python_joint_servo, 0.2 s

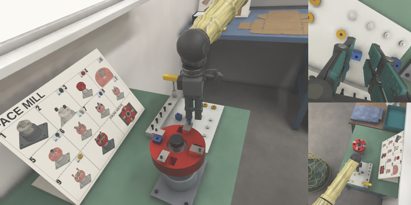R joints 105 35 69 104 -80 -75 -115, 730 -78 74, 0 0 -100, 0 100 0, 26. Torso joints 568. Base. Camera 658 434 522, 30 -73 -61, -95 -28 -14
arm.servo_j([1.835, 0.604, 1.206, 1.811, -1.399, -1.315, -1.999])
arm.gripper.move(0.026)
torso.move(0.568)
base.move(0.000, 0.000, 0.000)

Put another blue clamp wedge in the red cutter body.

arm.servo_j([1.830, 0.601, 1.196, 1.810, -1.407, -1.303, -1.994])
